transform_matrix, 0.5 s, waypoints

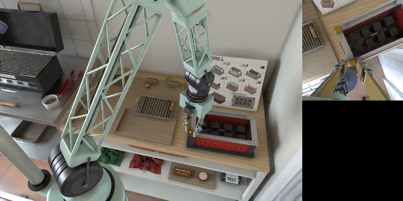R 489 -274 144, 0 0 -100, -35 -94 0, 36. Base. Camera -176 -402 1054, 61 32 -72, 41 -91 -5
matrix: 0.936 -0.351 -0.001 0.489 -0.351 -0.936 0.000 -0.274 -0.001 0.000 -1.000 0.144; gripper: 0.036
base: 0.000 0.000 0.000

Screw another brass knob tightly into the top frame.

matrix: 0.891 0.453 -0.001 0.489 0.453 -0.891 0.000 -0.274 -0.001 -0.001 -1.000 0.144
